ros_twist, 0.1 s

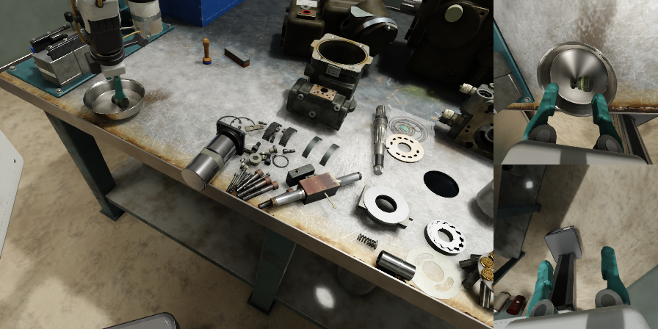R 398 -263 328, 0 0 -100, 0 -100 0, 72. L 203 572 82, -11 25 -96, 26 -93 -27, 50. Camera 324 -104 530, 21 61 -76, 96 -27 5

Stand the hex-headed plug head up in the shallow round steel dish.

right_twist: {linear: {x: 0.000, y: 0.000, z: 0.000}, angular: {x: 0.00, y: 0.00, z: 0.00}}
right_gripper: {position: 0.072}
left_twist: {linear: {x: 0.000, y: -0.015, z: 0.005}, angular: {x: 0.07, y: 0.57, z: -0.52}}
left_gripper: {position: 0.050}
